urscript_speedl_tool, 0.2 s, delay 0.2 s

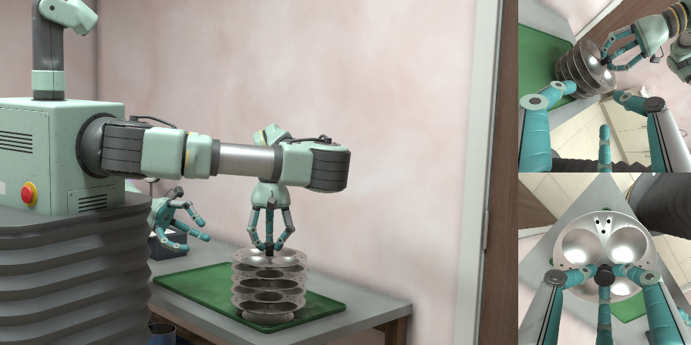R 34 413 1586, 0 100 1, -87 0 49, 25, tips 0 -20 146, 17 10 146, -18 10 146. L -140 400 1634, 87 27 -40, 23 -96 -15, 72, tips 0 23 147, 47 -27 147, -47 -27 146. Base. Camera 594, 0 15 99, 100 -2 0

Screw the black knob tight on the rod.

speedl(in_tool([0.001, 0.000, -0.005, 0.00, 0.00, 1.92]), a=5) # right
rq_move(237) # right
set_thumb([0.000, -0.007, 0.004]) # right
set_index([0.000, 0.000, 0.000]) # right
set_middle([-0.008, -0.003, 0.005]) # right
speedl(in_tool([0.000, 0.000, -0.002, 0.00, 0.00, 0.00]), a=5) # left
rq_move(126) # left
set_thumb([0.000, 0.000, 0.000]) # left
set_index([0.000, 0.000, 0.000]) # left
set_middle([0.000, 0.000, 0.000]) # left
set_base([0.000, 0.000, 0.00])
